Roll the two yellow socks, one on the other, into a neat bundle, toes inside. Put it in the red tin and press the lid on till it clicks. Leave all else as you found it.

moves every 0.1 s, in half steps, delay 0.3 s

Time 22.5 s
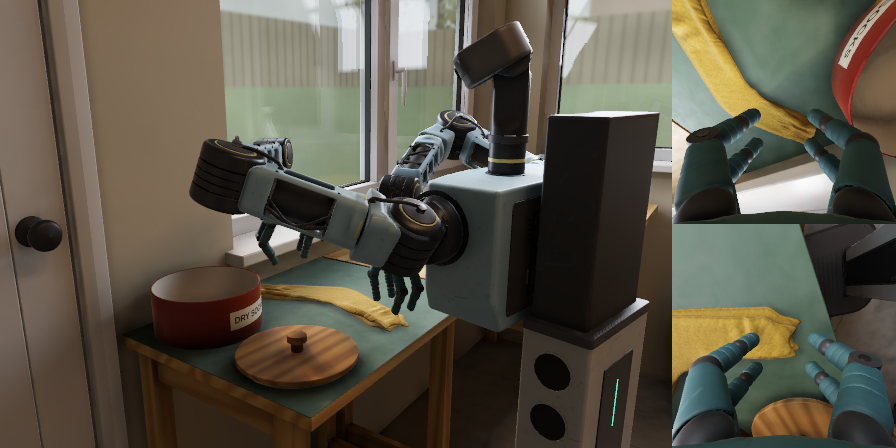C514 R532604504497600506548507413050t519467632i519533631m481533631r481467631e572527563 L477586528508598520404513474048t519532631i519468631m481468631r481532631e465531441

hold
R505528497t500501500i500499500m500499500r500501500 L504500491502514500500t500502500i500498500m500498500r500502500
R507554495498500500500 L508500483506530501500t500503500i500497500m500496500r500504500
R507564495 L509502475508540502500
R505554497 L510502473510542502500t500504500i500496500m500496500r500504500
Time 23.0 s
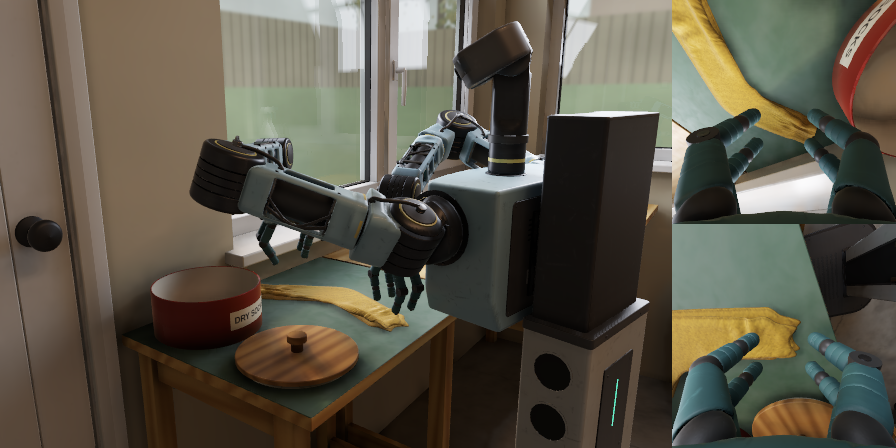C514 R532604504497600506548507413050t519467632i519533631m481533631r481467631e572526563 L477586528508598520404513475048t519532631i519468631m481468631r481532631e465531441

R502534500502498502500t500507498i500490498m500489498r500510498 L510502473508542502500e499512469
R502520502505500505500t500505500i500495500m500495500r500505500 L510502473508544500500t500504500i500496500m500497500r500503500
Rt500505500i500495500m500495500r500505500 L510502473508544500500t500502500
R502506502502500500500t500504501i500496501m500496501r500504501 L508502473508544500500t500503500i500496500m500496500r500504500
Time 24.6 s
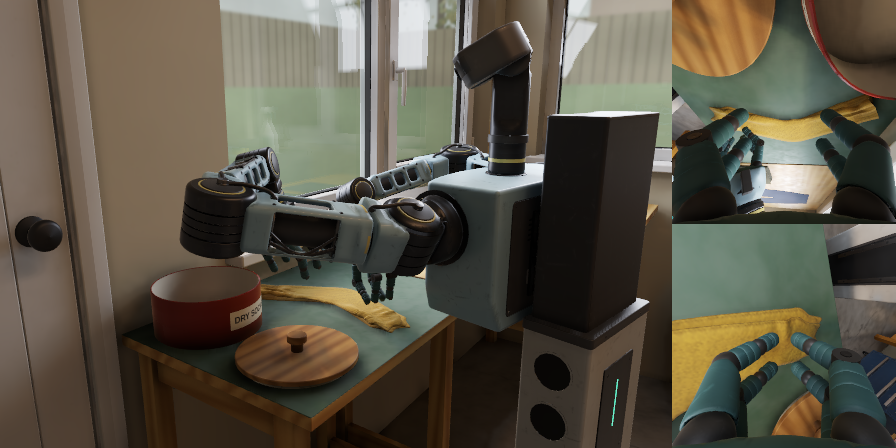C514 R524607519521590462544456422010t519488631i519514631m481515631r481486631e579546576 L482588511527594522428505570075t519546631i519455631m481454631r481546631e465542423

R499498506514500509500t500495500i500504500m500504500r500496500 L508500483506528501500
R500492502520500512500t500495500i500505500m500504500r500495500 L506498491
R502494502522500513500r500496500
R501490504522500513500t500496500i500505500m500505500r500495500
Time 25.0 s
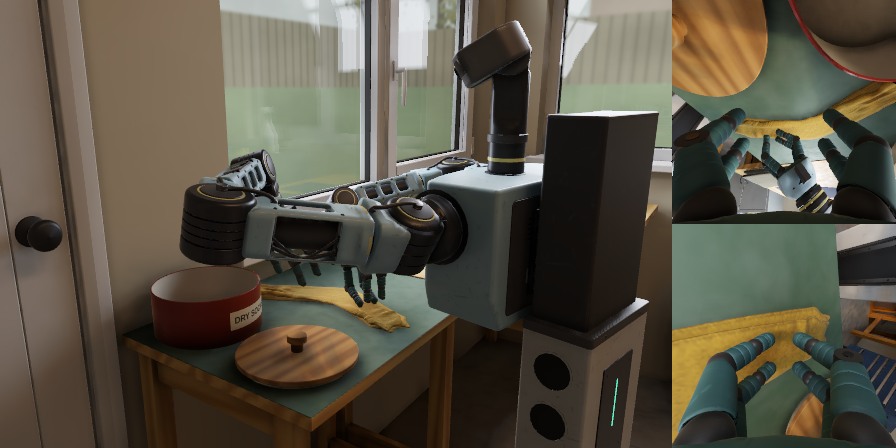C514 R521610524527583451541444428017t519483631i519517631m481517632r481483631e578554576 L483588507532593519446502584080t519548631i519452631m481452631r481548631e465543420

R498476510522500511500e503458497 L502500500
R495458513524500513500t500497500i500503500m500504500r500497500
R500446500528500514500
R510446484533500519500
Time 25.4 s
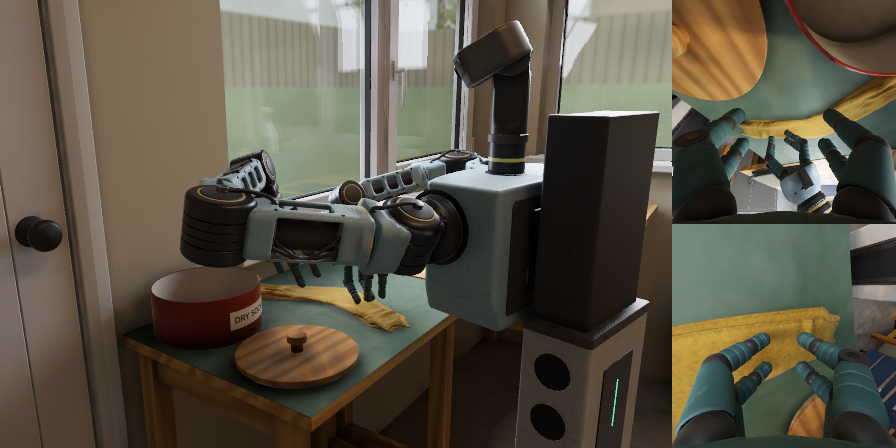C514 R521609525520591463544458421029t519478631i519522631m481522632r481478631e579549577 L484588506533593518451500587081t519548631i519452631m481452631r481548631e466544420

R519460469535500520500
R522478466536500522500
R521494468537500520500e492444472
R521504470537500520500
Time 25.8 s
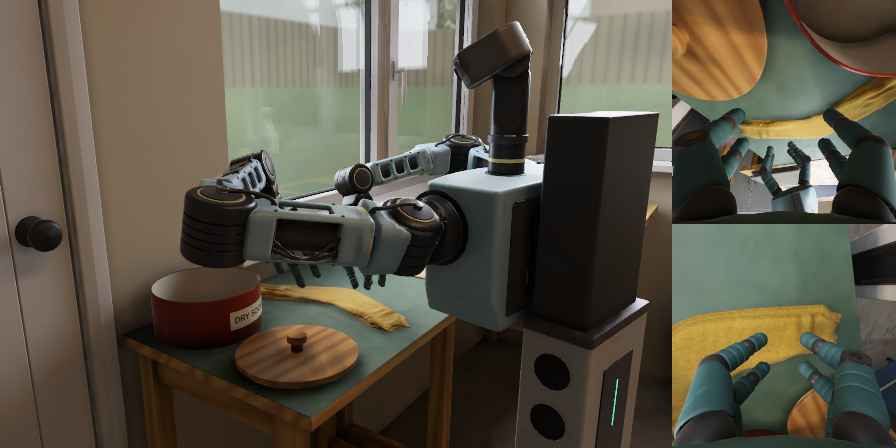C514 R521601525511597480547477415033t519475631i519524631m481525632r481476631e580540575 L484588506533593518451500587081t519548631i519452631m481452631r481548631e466544420

R521510470537500520500
R519512471535500520500
R514510481523500515500
hold
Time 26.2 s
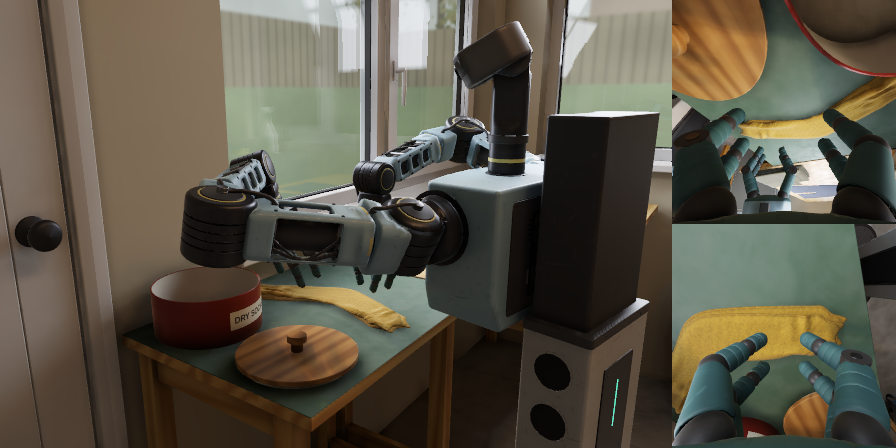C514 R524600520499600502549502413033t519475631i519524631m481525632r481475631e579530571 L484588506533593518451500587081t519548631i519452631m481452631r481548631e465544420

hold
R502500500500500500500
hold
hold
